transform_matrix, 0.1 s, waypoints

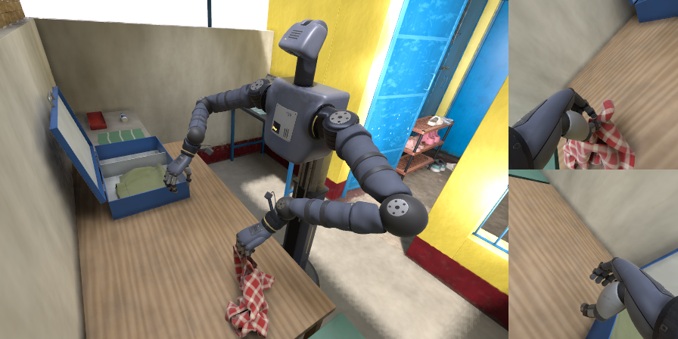R 480 -172 182, -1 0 -100, 94 33 -1, 50, tips 15 14 125, 21 79 126, 4 79 125, -13 80 121, -28 82 109. L 397 218 132, 8 -3 -100, -97 24 -8, 0, tips 16 -40 123, 17 -55 124, 7 -45 63, -10 -43 56, -22 -42 51. Base. Camera 714 687 806, -49 -70 -52, -84 53 7
right matrix: -0.331 0.944 -0.006 0.480 0.944 0.331 -0.003 -0.172 -0.001 -0.006 -1.000 0.182; gripper: 0.050; thumb: 0.015 0.014 0.125; index: 0.021 0.079 0.126; middle: 0.004 0.079 0.125; ring: -0.013 0.080 0.121; little: -0.028 0.082 0.109
left matrix: -0.246 -0.966 0.080 0.397 -0.969 0.244 -0.026 0.218 0.005 -0.084 -0.996 0.132; gripper: 0.000; thumb: 0.016 -0.040 0.123; index: 0.017 -0.055 0.124; middle: 0.007 -0.045 0.063; ring: -0.010 -0.043 0.056; little: -0.022 -0.042 0.051
base: 0.000 0.000 0.000

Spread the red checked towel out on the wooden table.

right matrix: -0.331 0.944 -0.001 0.480 0.944 0.331 0.003 -0.173 0.003 0.000 -1.000 0.182; thumb: 0.015 0.015 0.125; index: 0.021 0.080 0.126; ring: -0.013 0.080 0.122; little: -0.028 0.081 0.109
left matrix: -0.240 -0.968 0.069 0.401 -0.971 0.240 -0.022 0.218 0.005 -0.072 -0.997 0.140; thumb: 0.019 -0.068 0.109; index: 0.022 -0.027 0.110; middle: 0.007 -0.044 0.063; ring: -0.011 -0.042 0.056
base: 0.000 0.000 0.001
